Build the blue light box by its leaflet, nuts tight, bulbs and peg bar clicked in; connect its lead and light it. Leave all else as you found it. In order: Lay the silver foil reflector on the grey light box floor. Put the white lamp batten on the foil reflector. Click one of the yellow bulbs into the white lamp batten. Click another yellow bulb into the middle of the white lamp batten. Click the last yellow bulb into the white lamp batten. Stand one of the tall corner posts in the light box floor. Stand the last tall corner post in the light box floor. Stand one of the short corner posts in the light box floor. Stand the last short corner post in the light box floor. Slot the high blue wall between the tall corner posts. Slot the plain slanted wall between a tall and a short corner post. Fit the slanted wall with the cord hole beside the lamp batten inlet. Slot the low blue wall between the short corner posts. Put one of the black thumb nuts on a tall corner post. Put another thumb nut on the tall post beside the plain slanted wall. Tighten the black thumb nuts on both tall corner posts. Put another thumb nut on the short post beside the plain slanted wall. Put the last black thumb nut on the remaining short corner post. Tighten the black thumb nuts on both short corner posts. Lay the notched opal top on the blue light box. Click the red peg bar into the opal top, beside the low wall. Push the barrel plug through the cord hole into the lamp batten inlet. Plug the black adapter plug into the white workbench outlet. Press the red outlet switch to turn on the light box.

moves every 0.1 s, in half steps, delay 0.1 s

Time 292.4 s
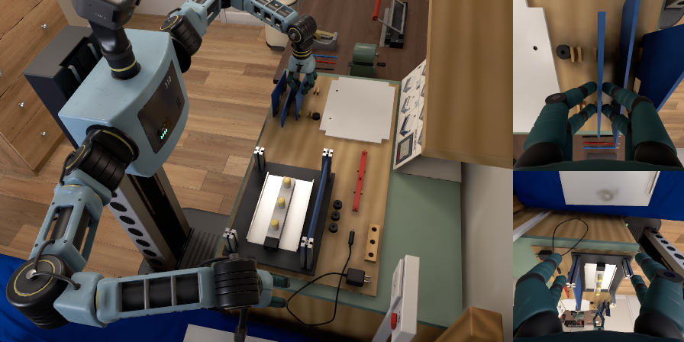C553 R482698323506595532402500519099t518442631i519558631m481558631r481442631e402649307 L520728508500600500404500529004t518511631i519491632m481490631r481511631e459660553

Lt501500500i500502499m500501500r500499500
Lt500490495i500518490m500516491r500484492
Lt500480488i500532478m500530479r500470480
Lt500473483i500539469m500537470r500462471
hold
Lt500475484
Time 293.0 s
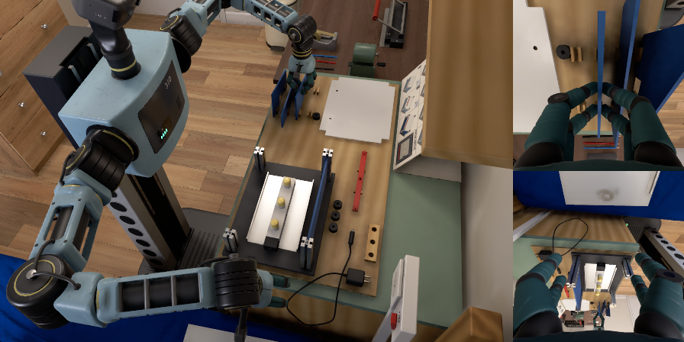C553 R482698323506595532402500519099t518442631i519558631m481558631r481442631e402649307 L520728508500600500404500529000t519508630i519494631m481494630r481508630e459660553

Lr500464472
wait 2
L497466500500496500500
L498432499500492500500
L498396490500478500500
L495380478500464500500
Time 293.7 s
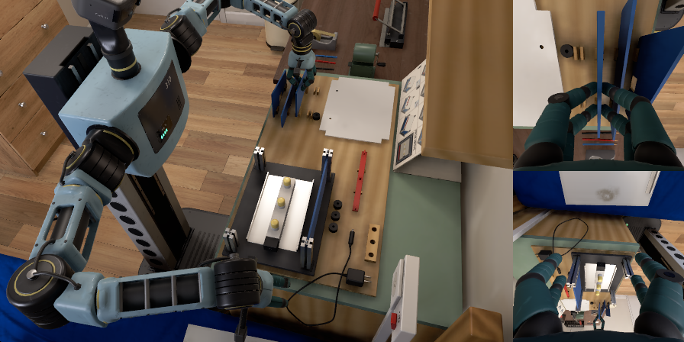C553 R482698323506595532402500519099t518442631i519558631m481558631r481442631e402649307 L520722508500600500403500526000t519508630i519494631m481494630r481508630e458660553

L490390446502448501500
L486408413502438501500
L481434387502430501500
L478452371500426500500
